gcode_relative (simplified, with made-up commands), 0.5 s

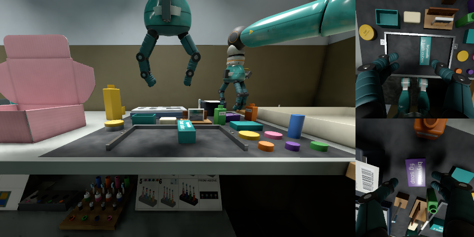R 678 -215 72, 11 0 -99, -93 -34 -11, 70, tips 0 -44 146, 12 43 147, -12 43 147. L 475 20 148, 26 1 -97, 0 -100 -1, 67, tips 0 43 146, 12 -41 147, -12 -42 147. Base. Head 0 12. Camera 182 0 113, 98 0 -20, 0 -100 0

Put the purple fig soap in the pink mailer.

T1 G91 G1 X0.8 Y0.1 Z-42.2 A0.0 B0.0 C0.0 S67.5
T1 M100 (index) 0.0 -0.2 0.0
T2 G91 G1 X0.0 Y0.0 Z0.0 A0.0 B0.0 C0.0 S67.6
